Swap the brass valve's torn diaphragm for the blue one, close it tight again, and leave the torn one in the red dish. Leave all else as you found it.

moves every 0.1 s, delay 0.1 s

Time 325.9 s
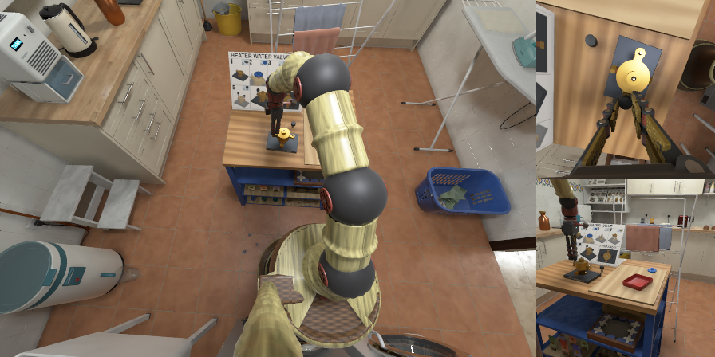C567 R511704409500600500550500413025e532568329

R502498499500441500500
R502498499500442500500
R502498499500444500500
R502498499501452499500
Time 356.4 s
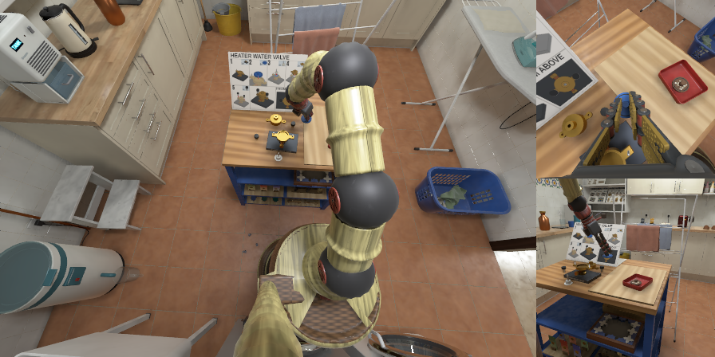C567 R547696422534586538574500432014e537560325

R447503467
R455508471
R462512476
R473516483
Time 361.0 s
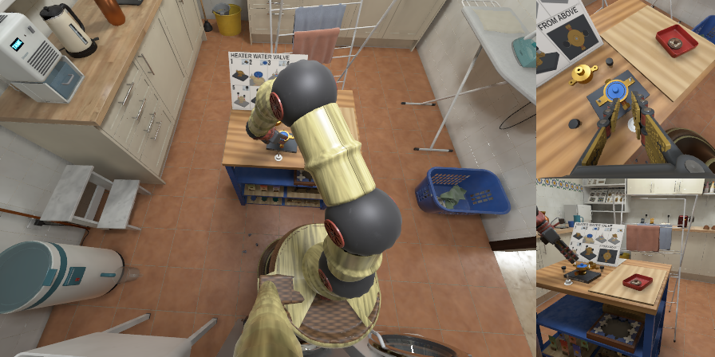C567 R519702391540580545574501433024e517559309

R497520481502501497500
R499519489501501498500
R500515495
R501509497
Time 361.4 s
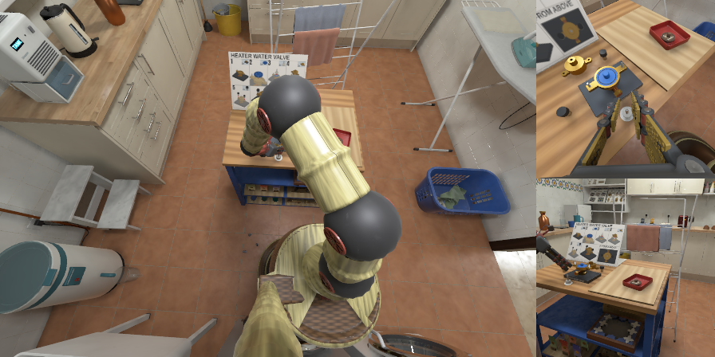C567 R517710384544577547573500432024e513565309

R502503498
R501500498
hold
hold
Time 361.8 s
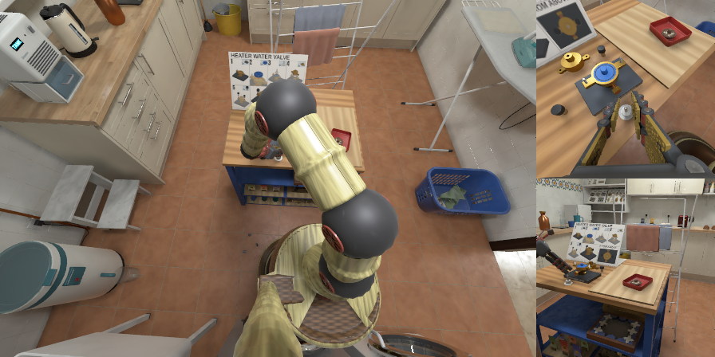C567 R517712383544577547573500432024e512566310

hold
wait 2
R502508499
R502518500
R501522500
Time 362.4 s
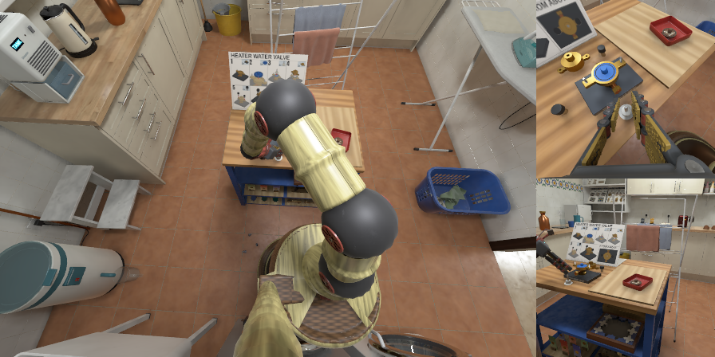C567 R517715384544577547573500432024e512569312

R500518500501499500476
R501511498
R502504497
R501498499500500501500
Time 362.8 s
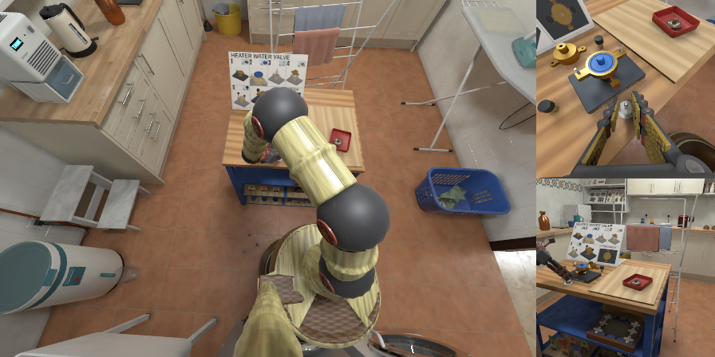C567 R517722383544576548574500433024e511573313

hold
hold
hold
hold
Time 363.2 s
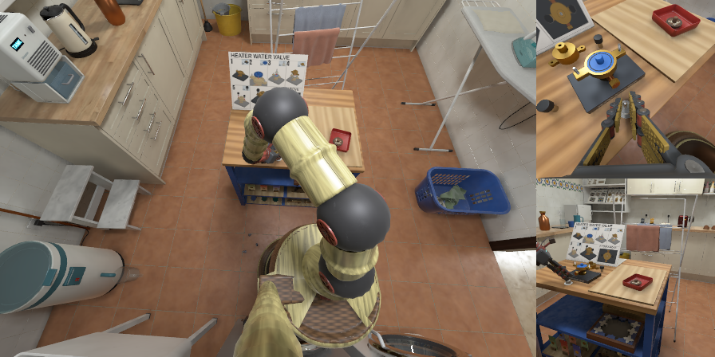C567 R517722384543577547574500432007e511573313

hold
R501491499
R501483500
R502470503
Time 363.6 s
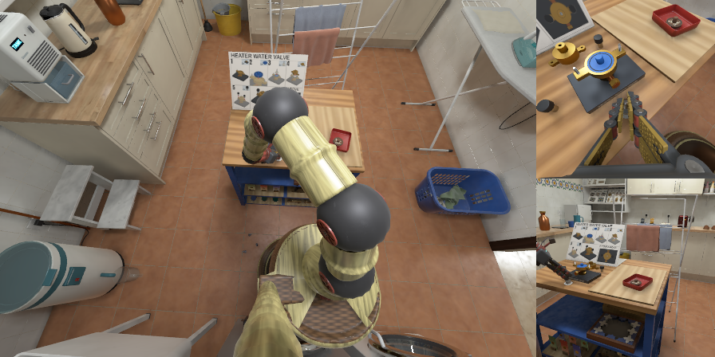C567 R517720384543577548574500433006e511571312

R504462507
R505454518
R507453526
R509458533
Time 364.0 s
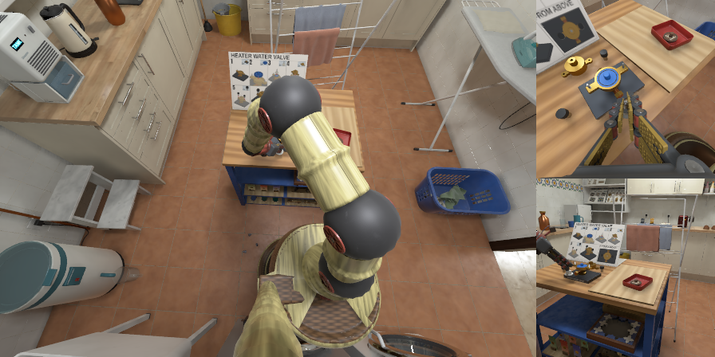C567 R518704389543577548574501433006e517560309

R510468535
R510481534
R509493530
R507505522
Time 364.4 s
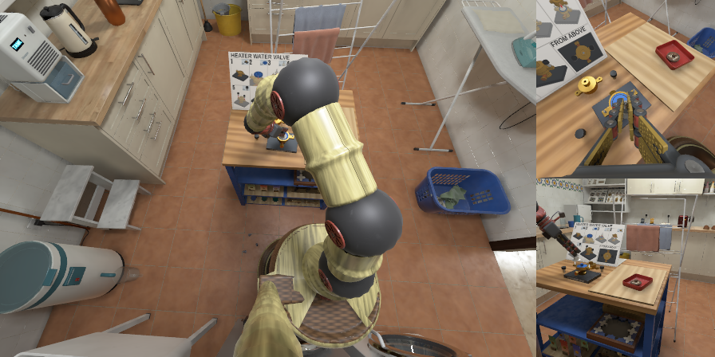C567 R522694403543577547574500432006e520558313

R504512512
R502512504
R501507501
R501503499
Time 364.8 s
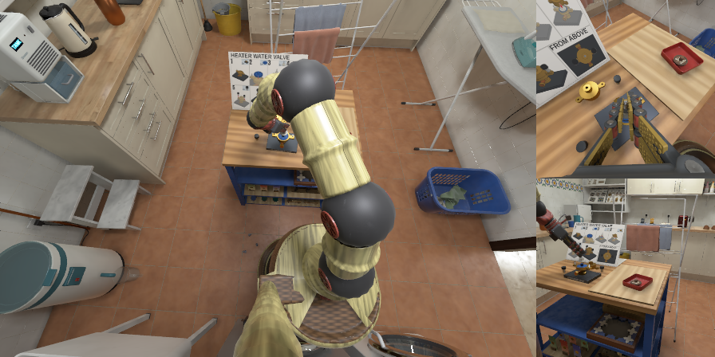C567 R523699408543577547574500432006e520562316

hold
hold
R501499499
hold
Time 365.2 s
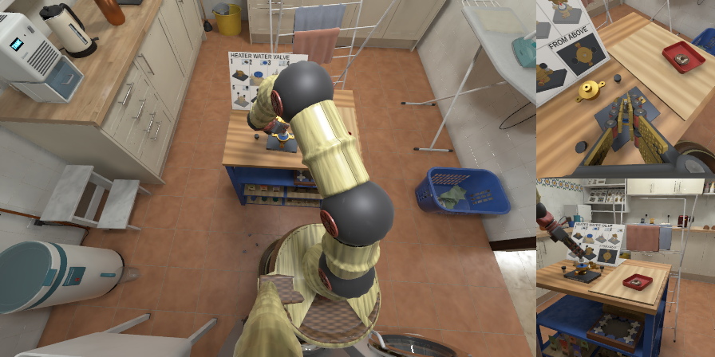C567 R523699408543577547574500432006e520563317

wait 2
R501500498
R502503498
R501504498
R501504499
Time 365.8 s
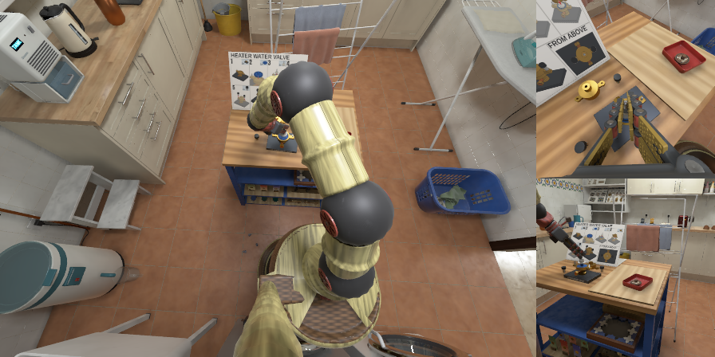C567 R523701408543577547574500432006e520564317

R501503499
R501504499
R501504499
R501504499
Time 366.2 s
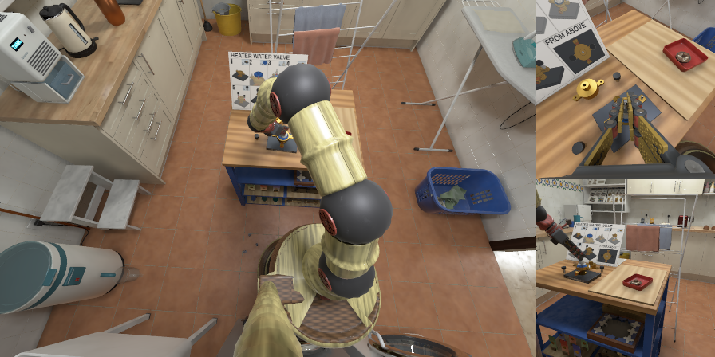C567 R523703408543577547574500432006e519566318

R501503499
R501502499
hold
hold
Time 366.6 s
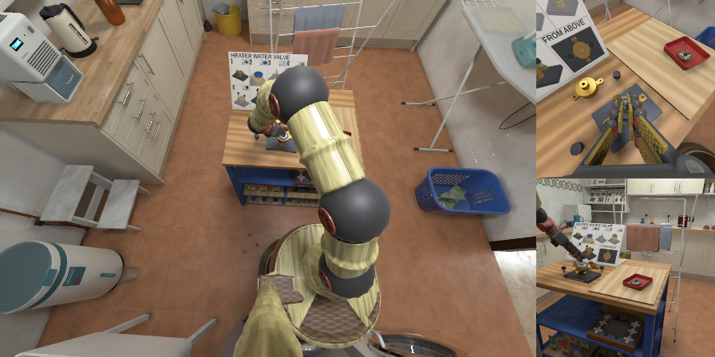C567 R523705408543577547574500432006e519567319

R501498498500500500512
R501497498500500500516
hold
hold
hold
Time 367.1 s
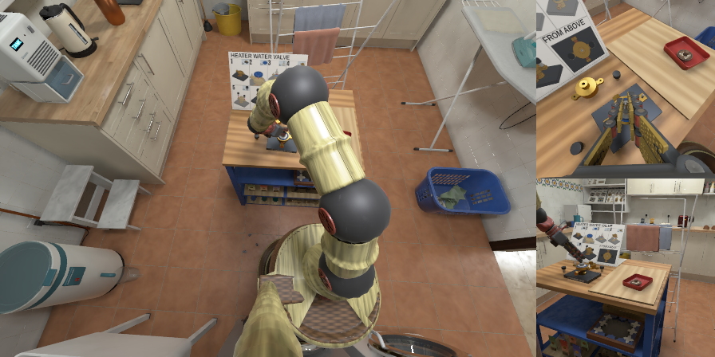C567 R523704408543577547574500432014e519566319

hold
hold
R502497499500500500540
R502491500500500500540
R503485503500500500540
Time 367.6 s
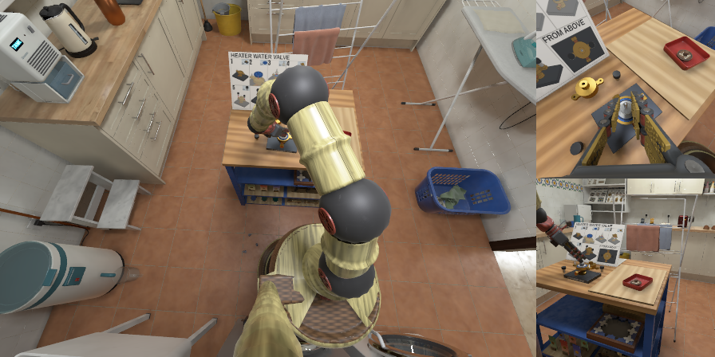C567 R523704408544577547574500432022e519566318

R508482513501500500540
R514485526501500500540
R515492544500500500540
R510500556500499500540
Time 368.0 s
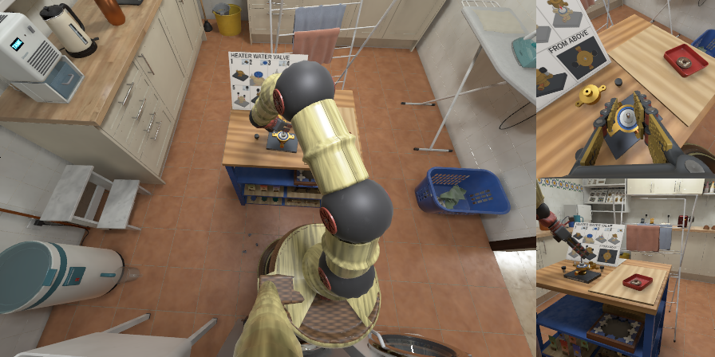C567 R527698419544576548574500432045e522566323

R495509558500499500540
R481514551501499500532
R473517539
R472519527
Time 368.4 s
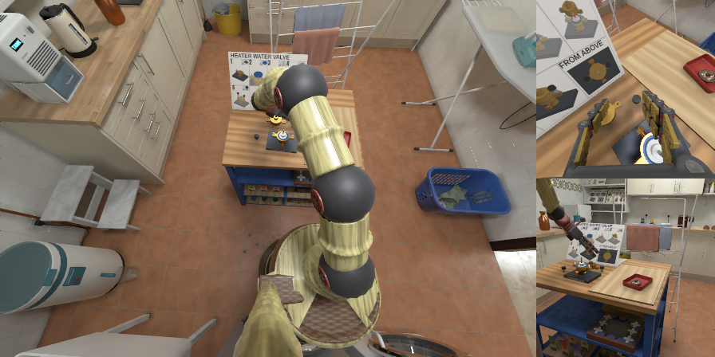C567 R523703438543577547574499433076e519580333

R477519517
R484518510
R492515504
R496510501
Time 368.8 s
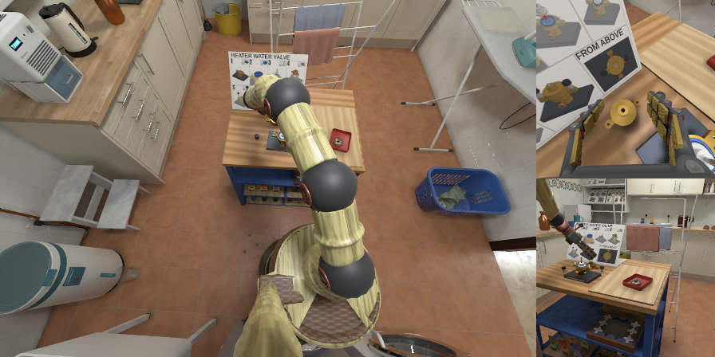C567 R515712445544576547574500433086e515590337

R499505499
hold
hold
hold
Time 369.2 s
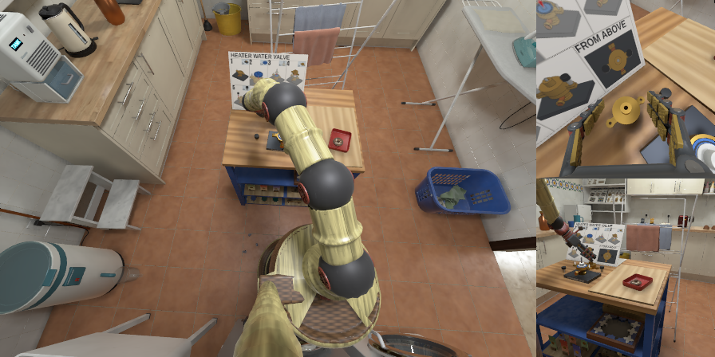C567 R514714445543576548574500433086e515592338

hold
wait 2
R501505499
R501513499500499500500
R501520498
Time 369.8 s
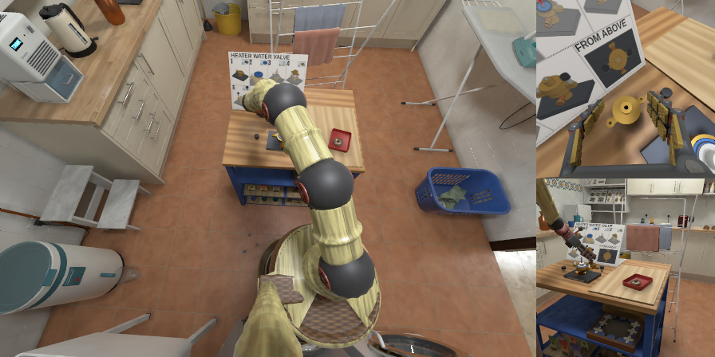C567 R514717445543576548575500433086e515594339

R501521499
R500518499
R501514498500500500469
R501506498
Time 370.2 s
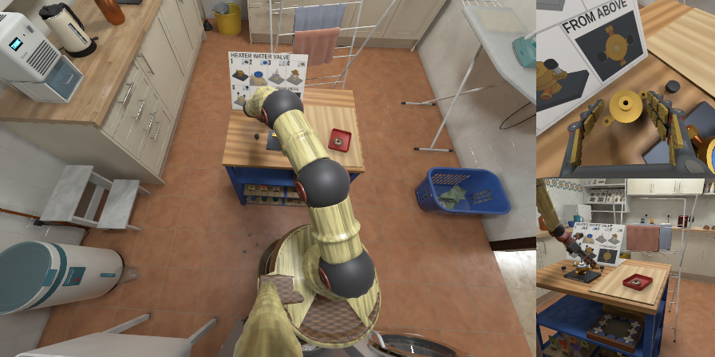C567 R514725445543576548575500434086e514600340

R501502498
hold
hold
hold
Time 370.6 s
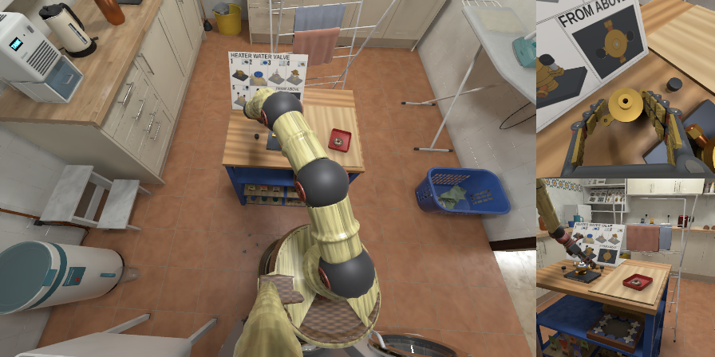C567 R514726445543576548575500434073e514601340

hold
hold
hold
R502490499
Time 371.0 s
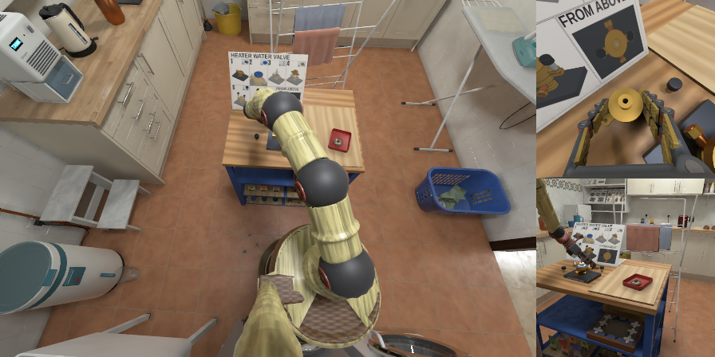C567 R514726445543576548575500434067e514601340

R502479497
R503461493
R503447484
R506442471
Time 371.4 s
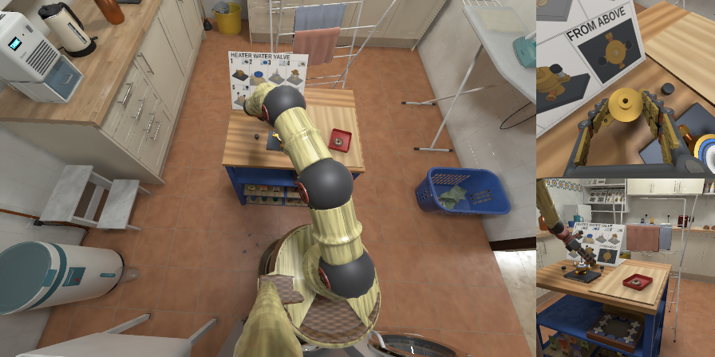C567 R515712440542576549575500434066e515589335

R509443460500501500500
R512452452
R513461449
R513474451499502499500
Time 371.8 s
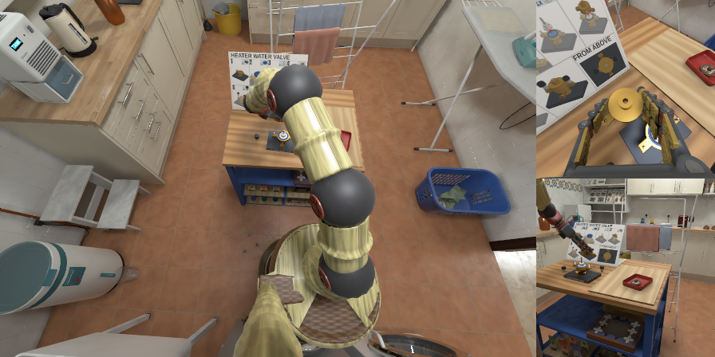C567 R519695424542576549575501434066e519567323

R511483456
R509492464
R507499471
R505504481
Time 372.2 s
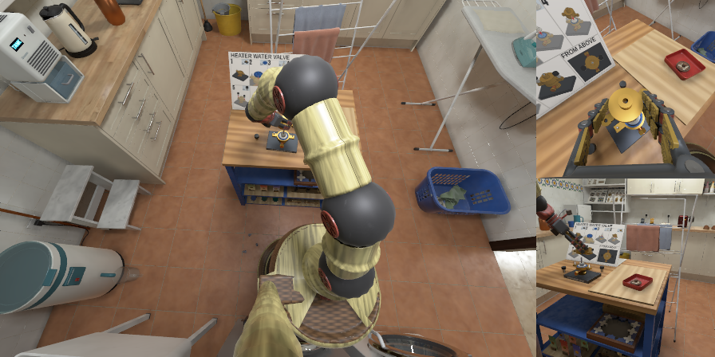C567 R522692410543576548574500433066e521559314

R503505491
R501503497
hold
R501497498
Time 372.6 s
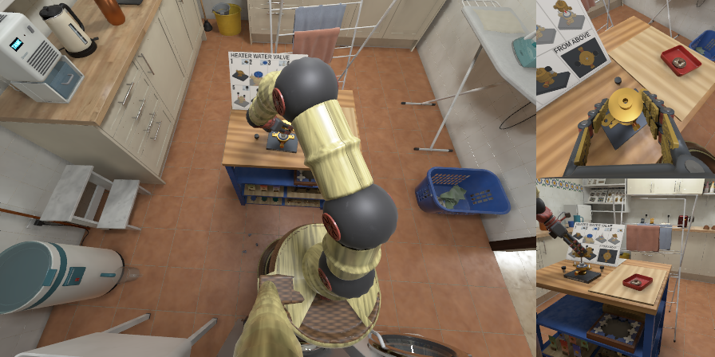C567 R523695407544577547574500433066e521560314

hold
R501497498
hold
hold
hold
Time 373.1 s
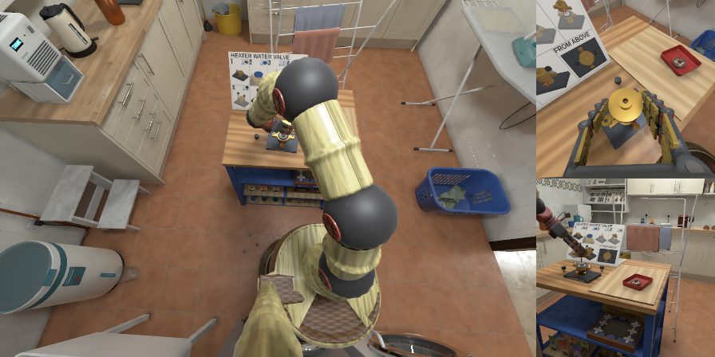C567 R523695407543577547574500433066e521560314

R501503499501501500500
R501509498
R501515498500501500500
R500515499
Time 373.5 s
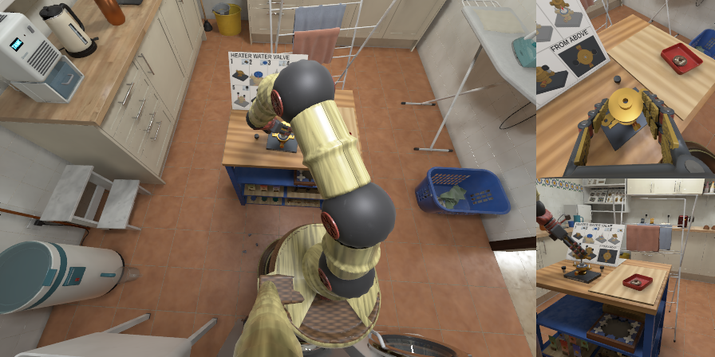C567 R523699407544576547573500432066e520563316

R500512498
R501508498
R501503498
R501502498
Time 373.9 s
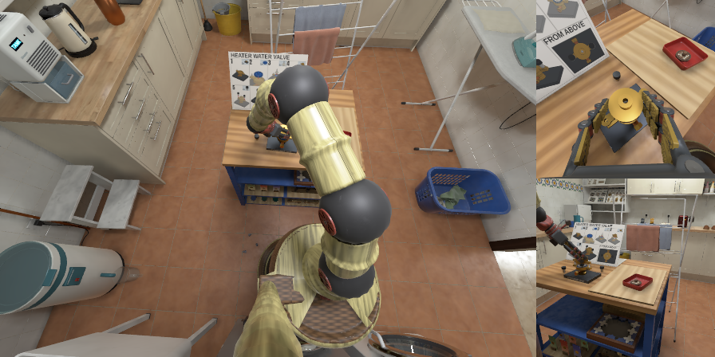C567 R523704407544577547573500432066e519566318

R501502499
R501503499
R501503499
R501503498
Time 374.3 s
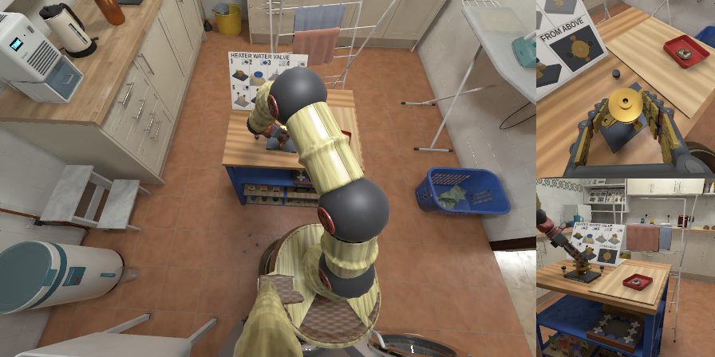C567 R523706407544577547573500432066e518568319

R501503498
R501504498
R500503499
R500501499
